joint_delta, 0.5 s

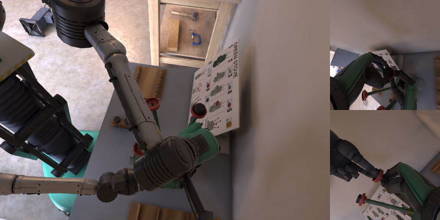R joints 38 -1 -48 47 152 -16 -26, 602 157 346, 11 99 6, 98 -10 -19, 0, tips 16 47 122, 22 55 125, 5 48 122, -10 43 56, -22 42 51. L joints 81 -2 -80 30 41 -101 89, 612 138 397, -20 7 -98, -44 -90 2, 21, tips 16 -32 123, 25 -70 126, 6 -66 124, -10 -41 63, -21 -39 57. Torso joints 451. Base. Camera 633 -29 883, -26 42 -87, 84 55 2

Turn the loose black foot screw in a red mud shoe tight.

R499506501501500505502500t505534478i497479490m499486491r500500500l500500500 L479700499821549596331484t504463481i495526491m499519492r500500495l501499496 B500500500
